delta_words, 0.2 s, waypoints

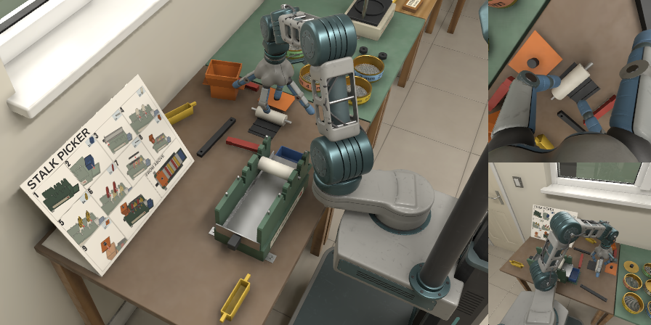R 85 1036 1144, 0 100 0, -47 0 -88, 51, tips 0 -35 158, 124 0 138, 0 35 158, -124 0 139. Camera 1115, 0 75 66, 100 0 0

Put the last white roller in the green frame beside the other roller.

R down 16 near 1 tipaway 0 open 1i500500500m500500500r500500500
